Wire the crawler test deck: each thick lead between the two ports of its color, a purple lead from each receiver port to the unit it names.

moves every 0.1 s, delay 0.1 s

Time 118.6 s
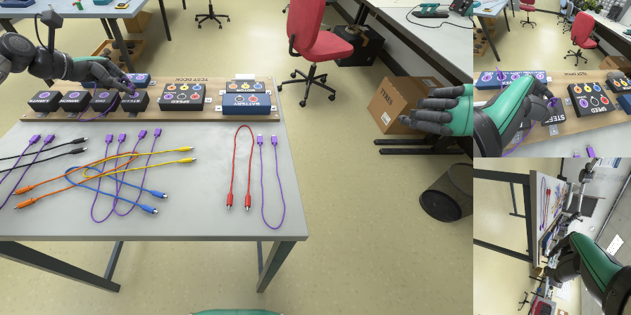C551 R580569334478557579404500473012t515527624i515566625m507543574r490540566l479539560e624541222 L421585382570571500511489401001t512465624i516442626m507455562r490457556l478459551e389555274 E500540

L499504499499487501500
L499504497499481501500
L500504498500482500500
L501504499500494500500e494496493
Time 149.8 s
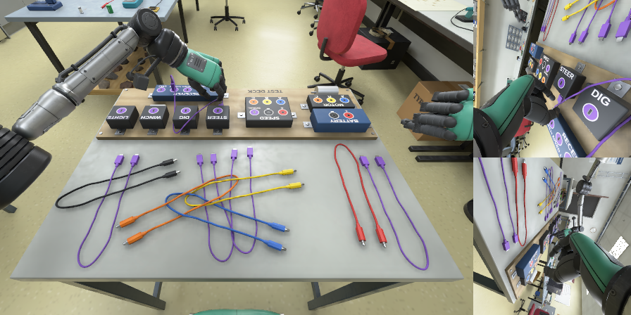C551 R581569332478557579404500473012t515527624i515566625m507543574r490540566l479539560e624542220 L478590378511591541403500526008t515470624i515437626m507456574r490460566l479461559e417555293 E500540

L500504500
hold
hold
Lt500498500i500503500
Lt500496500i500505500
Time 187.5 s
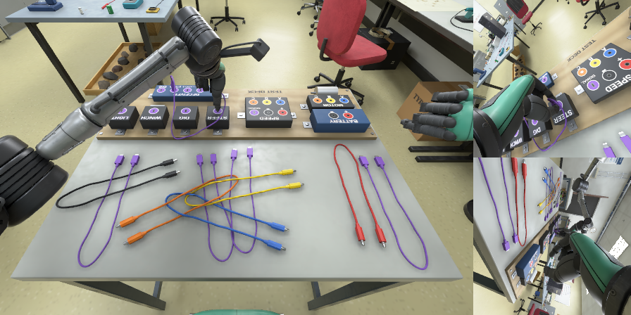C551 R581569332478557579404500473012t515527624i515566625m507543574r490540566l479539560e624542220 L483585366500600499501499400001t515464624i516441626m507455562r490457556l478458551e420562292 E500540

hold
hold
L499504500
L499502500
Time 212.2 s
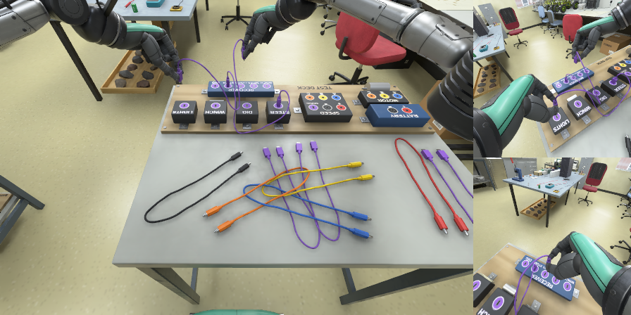C551 R499569400449586497489497599001t513536624i516559626m507545563r490543556l478542551e563531300 L460569371549587498489504401001t513465624i516441625m507455563r490457556l478458551e387536277 E500540

R499537498497510502500t503516494i502485494e505508499 L499531499497490497500e498505497
R499525499499504501500t503511497i502490497 L499521500
R500517500t502508498i501492498 L500515500500498500500m500500501r500500501
R501506500 L500506500
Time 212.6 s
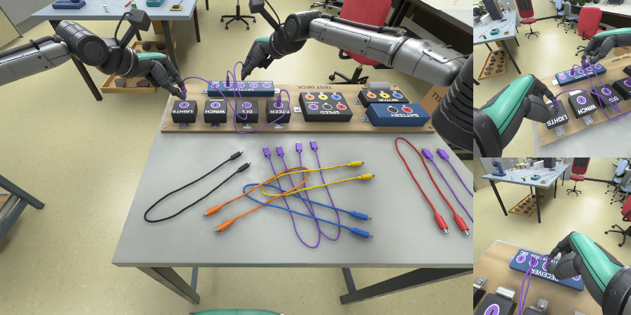C551 R499582400446584501502500600001t514535624i516559626m507545563r490543556l478542551e566534300 L460581370553585501502500400002t514465624i516441626m507455563r490457556l478458551e386538275 E500540

R501502499r500499501
Rm500500501 L500500499
hold
hold
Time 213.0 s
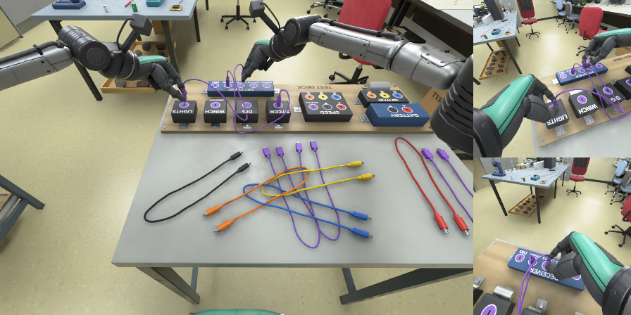C551 R499584400446584501502500600002t514535624i516559626m507545563r490542556l478542551e566535300 L460582370552585502502501400002t514465624i516441626m507455563r490457557l478458551e386539275 E500540

R498501500500503501500 L498501500500499497500
R497502499501505502500 L496503500501498495500
R497503499502507502500 L494505500501497494500
R497503499502506503500 L495504499501497494500
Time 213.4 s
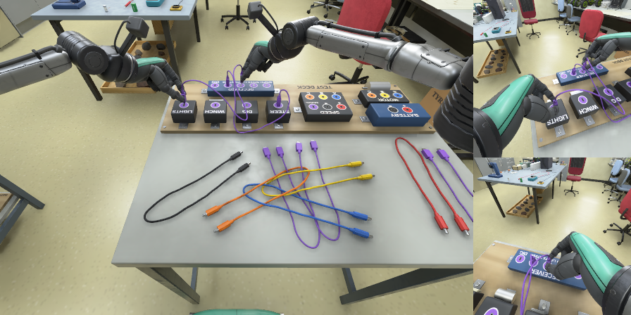C551 R498584400445584503505500600002t514535624i516559626m507545563r490542557l478542551e566535300 L459582370555583503504501400002t514465624i516441626m507455563r490457557l478458551e385540274 E500540

R498503499501504502500 L497504499501497496500
R499504499 L499504500
R500503500 L501503500
R500504500 L500504500
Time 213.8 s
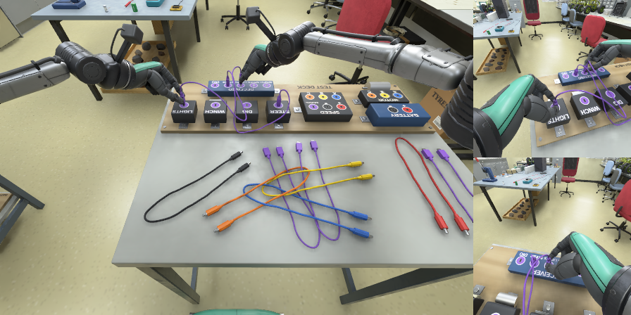C551 R498586400444582508511498599002t514535624i516559626m507545563r490542557l478542551e567534300 L458584371560580506508502400002t514465624i516441626m507455563r490457557l478458551e384541272 E500540

hold
Lt500491497i502510497
Rt502510497i502490496 Lt500489497i502511496r499500499
Rt502512496i502488496 Lt500488496i502513495m500500499
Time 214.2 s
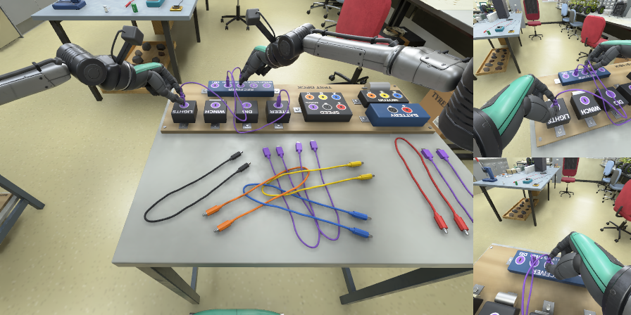C551 R498586400444582508511498599002t514535624i516559626m507545563r490542557l478542551e567535300 L458585371560580506508502400002t515465624i516441626m507455563r490457557l478458551e384541273 E500540

Rt501514495i502487495m500500499r500501499 Lt501486496i502515495
Rt501515495i502485495 Lt501484494i502515494
Rt502517494i503483494 Lt501483494i502516494
Li503516494
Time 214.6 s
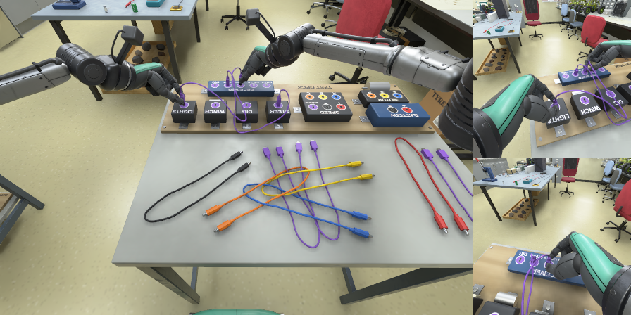C551 R498586400444582508511498599001t514536624i516559626m507545563r490543556l478542551e567535300 L458584371560580506508502400001t514465624i516441625m507455563r489457556l478458551e384541273 E500540

R500502500 L500501500
R500503500500499502500 L500499500
R500504501 L500497500
R500506501 L501497501499501500500t502486496i502514495
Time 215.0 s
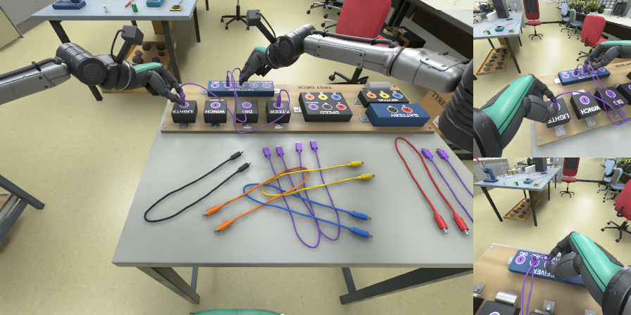C551 R498586400442581508510498599001t514536624i517559626m507545563r490543556l478542551e567535300 L458584371559580506508502400001t513465624i517441625m507455563r489457556l478458551e384541273 E500540

R499506500501503500500 Lt502491497i501509497r500499499
R498506498503509500500 L500501501t502493498i500507498r500499500
R497505498504507500500e501486499 L500503501
R498505499503496500500e499498501 L500505501t502492498m500500501
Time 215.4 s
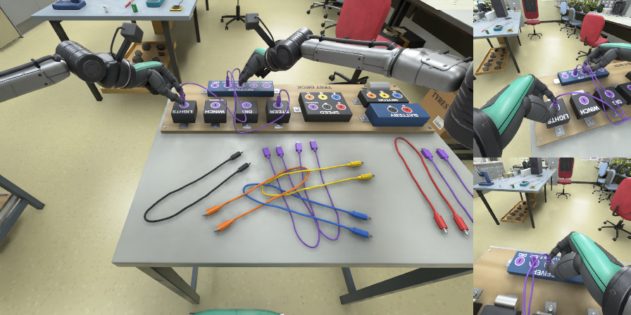C551 R497587400443581514517495598001t514536624i517559626m507545563r490543556l478542551e568534300 L458584371560580505507501400002t513465624i516441625m507455563r490457556l478458551e384541273 E500540

R499505502500487499500 L501506501
R502505504497486499500 L501508501i502508498
R502505503494492500500 L500508500500497501500t502490497i502510497
R502505502493502500500 L498507499502492501500t501488496i502512496
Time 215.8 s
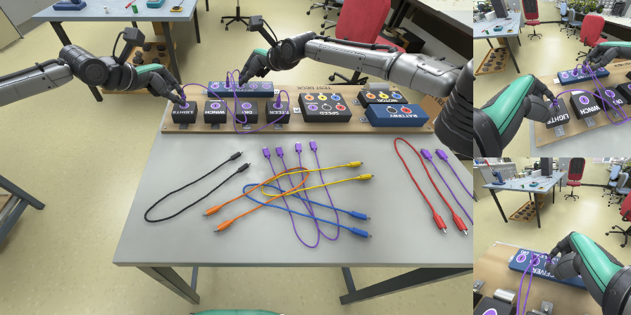C551 R498588400442581505504496600001t515536624i517559626m507545563r490543556l478542551e567536300 L458585371560580506507502400002t515465624i516441626m507455563r490457556l478458551e384542274 E500540

R500504500494510500500 L498507498503493500500t500487496i502514495m500500499
R499503499497514499500 L498507499502504500500t499486495i502516494
R499504499500510500500 L499506502499513501500t499484494i502517493
R498504500503499500500 L501506503496514501500
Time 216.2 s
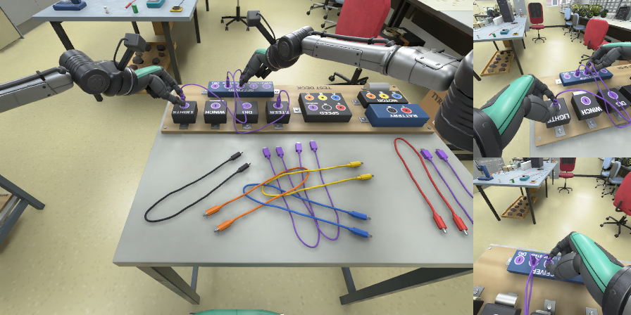C551 R498588400442581508516502599001t514536624i517559626m507545563r490543556l478542551e566534301 L457586371560580509508506400001t516464624i517441625m507455563r490457556l478458551e383542272 E500540

R499504501503493500500 L503505503494508500500t500484495e507497509
R499504501502494500500 L504505501493498500500
L503506500494489501500
L501506499496485501500
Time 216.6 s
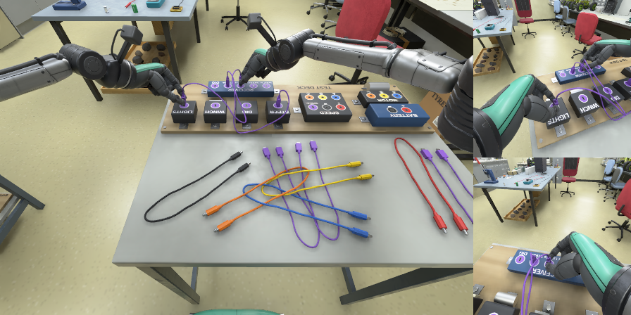C551 R498588400442581508511498599001t514536624i517559626m507545563r490543556l478542551e567535300 L458585372560580500501500400001t515465624i516442625m507455563r490457556l478458551e385541275 E500540

L500505499499490501500
L499506499502501501500
L498506500504507500500
L498506500502506500500
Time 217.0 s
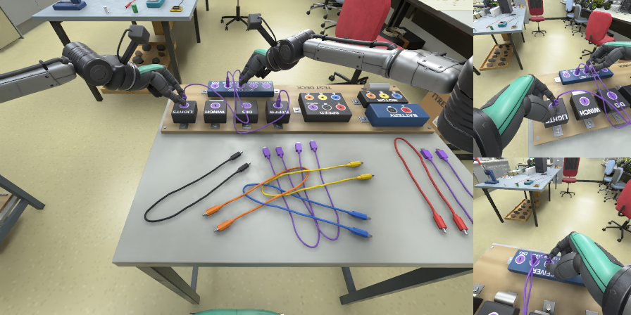C551 R498588400441581508511498599001t514536624i517559626m507545563r490543556l478542551e567535300 L459585371559580506510500400001t515465624i516442625m507455563r490457556l478458551e385539274 E500540

hold
hold
L498506501499508500500
L497507502499513500500
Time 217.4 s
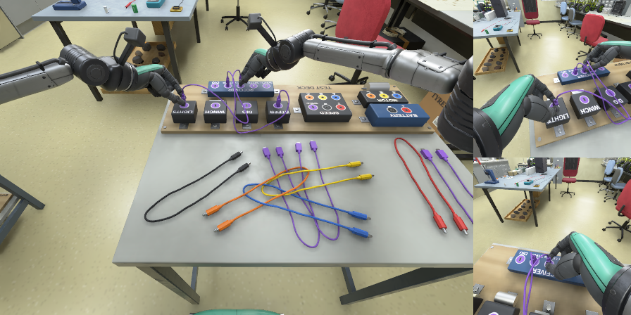C551 R498588400441581508511498599001t514536624i517559626m507545563r490543556l478542551e567535300 L458586371560580505506501400001t515465624i516442625m507455563r490457556l478458551e385540274 E500540

L497507501499505500500
L498507499499491501500t499483494i503515495
L501506498500485501500e496491496
L503506499500487500500e498493498
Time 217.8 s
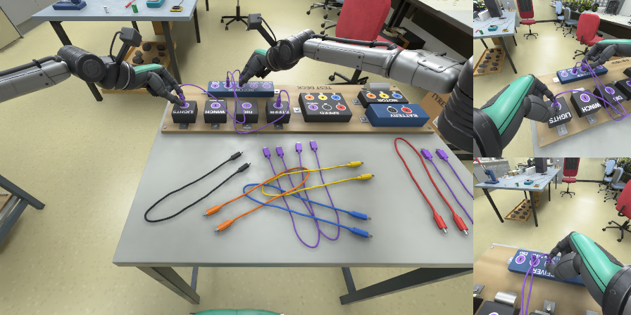C551 R498588400442581508511498599001t514536624i517559626m507545563r490543556l478542551e567535300 L457586371559580504505501400001t515465624i517442625m507455563r490457556l478458551e385540274 E500540

L504506500499498500500
L503507502499509501500
L502506503499516501500
L501506502499515500500
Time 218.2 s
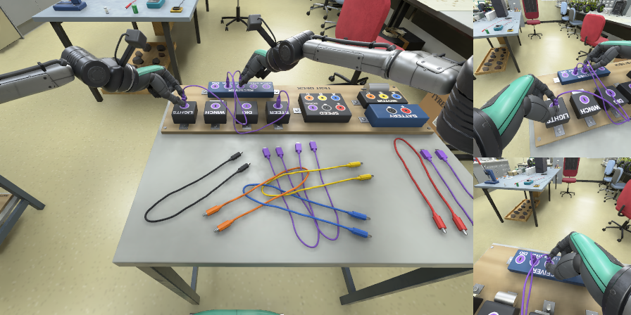C551 R498588400441581508511498599001t514536624i517559626m507545563r490543556l478542551e567535300 L458586371559580505507501400001t514465624i517441625m507455562r490457556l478458551e385539274 E500540

L499506501499504500500
L498506500500494500500
L499506499500492500500
L499506500
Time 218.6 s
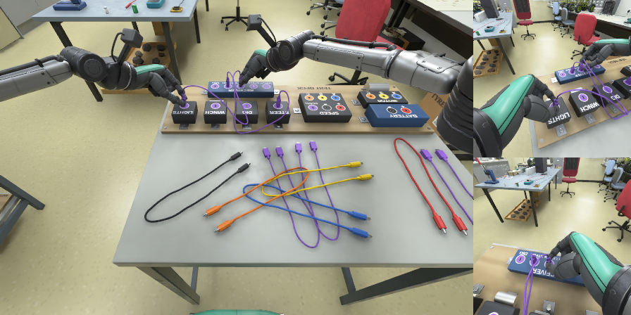C551 R498588400442581508511498599001t514536624i517559626m507545563r490543556l478542551e567535300 L458586371560580502501502400001t515465624i517442625m507455562r490457556l478458551e385539275 E500540

hold
L499506501499500501500
hold
hold
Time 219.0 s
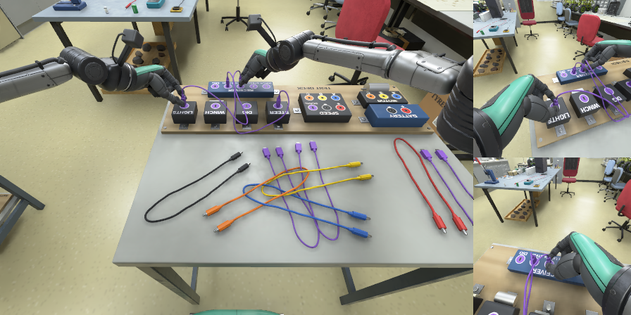C551 R498588400442581508511498599001t514536624i517559626m507545563r490543556l478542551e567535300 L458586371560580503503502400001t514465624i517442625m507455562r490457556l478458551e385539274 E500540

L499507500497494501500t501481493i501518493
L498508501495490501500t502480492i502519492e501494502
L498508502494497500500t502479492i503520492e503495504
L499508502495508500500
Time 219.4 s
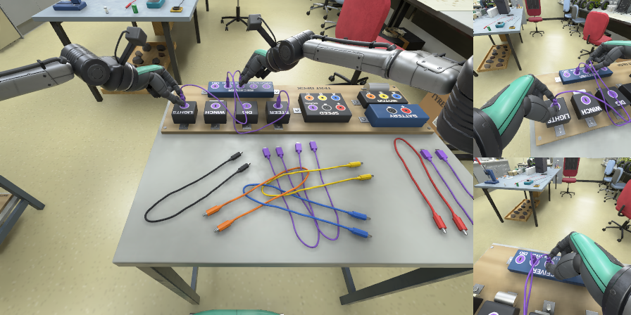C551 R498588400442581508511498599001t514536624i517559626m507545563r490543556l478542551e567535300 L458586372559580505509499400001t514464624i516441625m507455562r490457556l478458551e385538275 E500540

L501508501500512500500t501480492
L502509499505508500500
L501509497508499501500
L501509496508492501500
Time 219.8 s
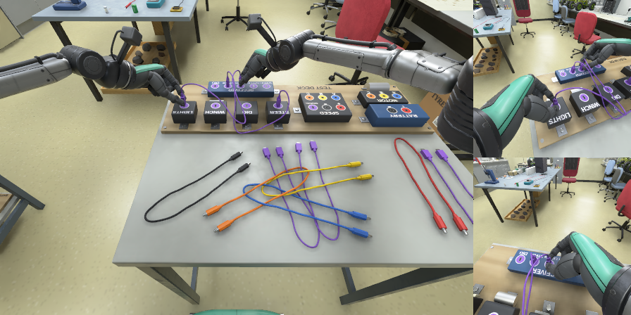C551 R498588400442581508511498599001t514536624i517559626m507545563r490543556l478542551e567535300 L458586372560580501499501400001t516464624i516441625m507455562r490457556l478458551e386538275 E500540

L501508497504488500500
L501508499499489500500
L499508501495497500500
L499508502494505501500t499481492i504521491
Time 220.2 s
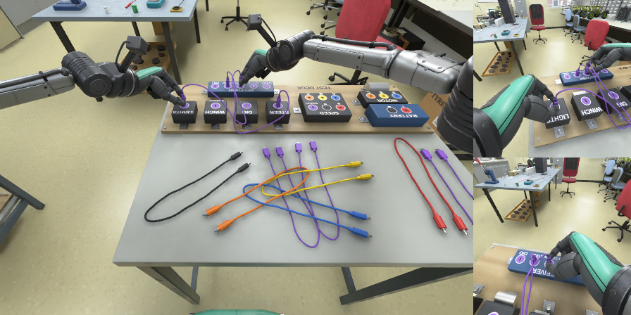C551 R498588400442581508511498599001t514536624i517559626m507545563r490543556l478542551e567535300 L458586371559580512513506401001t516464624i516441625m507455562r490457556l478458551e383538273 E500540

L499508502495506501500e504497505
Le503497504
L501507500499501500500
Lt499480493i499519492
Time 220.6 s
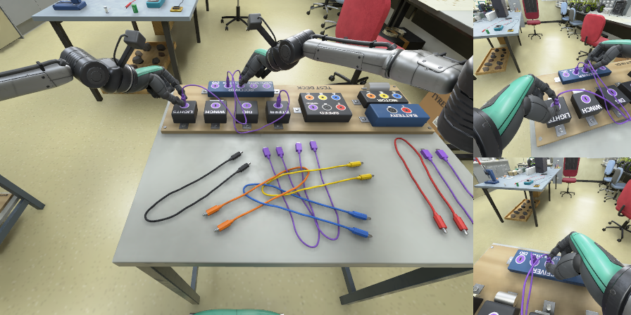C551 R498588400442581508511498599001t514536624i517559626m507545563r490543556l478542551e567535300 L458586371559580506507502400001t516464623i521442625m507455562r490457556l478458551e385536274 E500540

hold
Rt503516495i502482493
hold
L501506501
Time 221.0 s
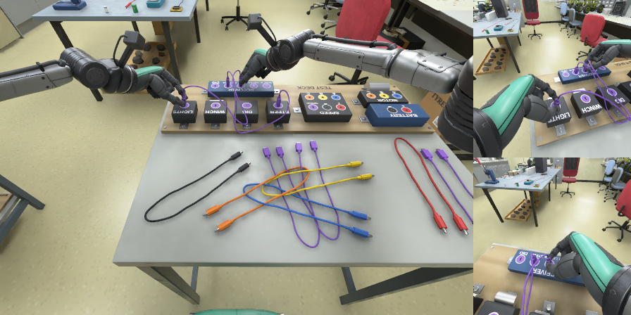C551 R498588400442581508511498599001t514536624i516559626m507545563r490543556l478542551e567535300 L458587371560580506507502400001t516465624i523442625m507455562r490457556l478458551e385536274 E500540

L500506501497498501500t499481493i496517493
L499506502494495501500
L499507502493495501500t500482493i497516493
L498507502493497501500t502482494i501516494
